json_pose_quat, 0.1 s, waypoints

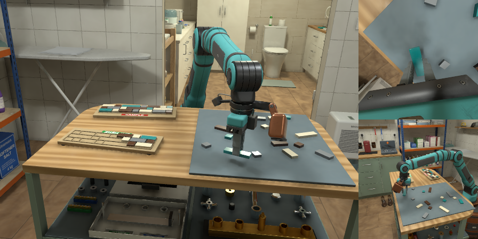R 959 -134 55, 0 1 -100, -74 68 1, 24. Camera 1756 -536 492, -90 25 -37, 26 97 2
{"arm": {"position": [0.959, -0.134, 0.055], "rotation": [0.000, 0.402, -0.916, -0.003], "gripper": 0.024}}

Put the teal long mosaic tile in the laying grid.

{"arm": {"position": [0.918, -0.207, 0.066], "rotation": [0.002, 0.398, -0.918, 0.000], "gripper": 0.000}}
